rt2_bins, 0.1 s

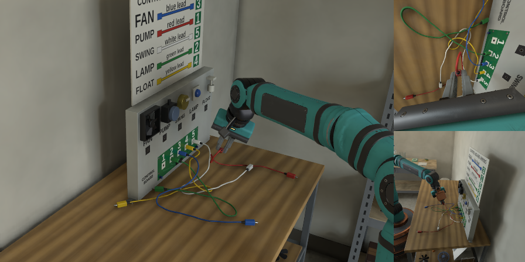R 695 -233 148, 41 -9 -91, 80 50 32, 12. Base. Camera -67 721 778, 61 -67 -43, -72 -69 4

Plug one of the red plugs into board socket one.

0 131 137 128 129 121 141 255 128 128 128
